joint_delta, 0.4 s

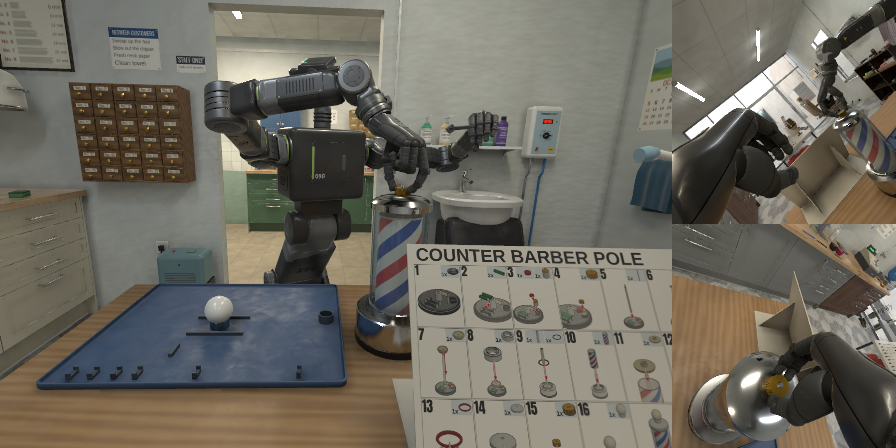R joints 110 31 -95 81 -88 63 -157, 584 -88 334, 0 0 -100, 87 49 0, 25, tips 16 26 124, 24 66 125, 6 66 126, -10 41 66, -22 39 60. L joints 46 84 -22 113 134 -39 -41, 443 269 426, 48 -51 -71, -39 60 -69, 16, tips 15 -31 124, 21 -62 125, 4 -62 126, -12 -62 122, -28 -65 109. Torso joints 315. Base. Camera 1103 -502 397, -87 45 -22, 45 89 2

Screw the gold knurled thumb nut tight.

R548459438535392572837483t500512497i499496499m500496499r500500495l501501495 L500500500500500500499500i500499500m500500500r500500500l500500500 B500500500
